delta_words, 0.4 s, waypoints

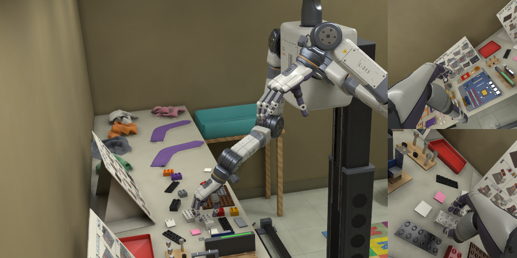R -15 913 1594, 0 100 -1, -96 0 -26, 39, tips 15 20 124, 23 73 126, 6 74 125, -10 40 66, -21 39 60. L 203 411 1206, 0 100 0, 99 0 17, 96, tips 15 12 123, 21 -106 124, 4 -106 125, -13 -107 122, -28 -104 102. Base. Camera 948, -2 34 94, 100 7 0

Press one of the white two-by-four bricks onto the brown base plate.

R down 13 open 1t500500500i500500500m500500500r500500500l500500499 L right 0 B500500500
